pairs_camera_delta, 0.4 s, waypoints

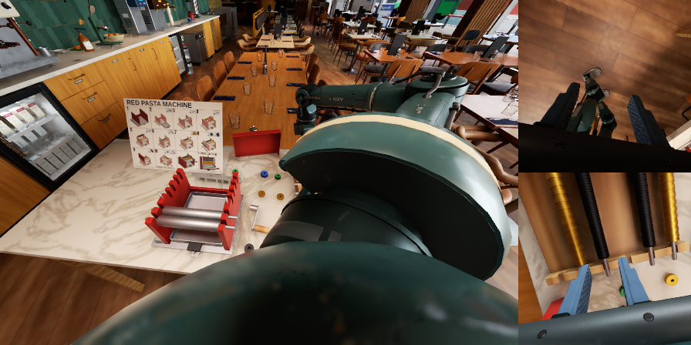R 187 -93 690, 15 75 65, 0 66 -76, 34. L -432 424 18, 1 69 73, -34 -68 65, 61. Base. Head -55 46. Camera 568, 0 -69 -72

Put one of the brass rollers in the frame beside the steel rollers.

R: position x=+69 y=-4 z=+63 rotation rx=+3.9 ry=-0.7 rz=-1.1 | L: position x=+0 y=+0 z=+0 | base forward=+0 left=+0 turn_left=+0.0 | head pan=+0.1 tilt=+0.0
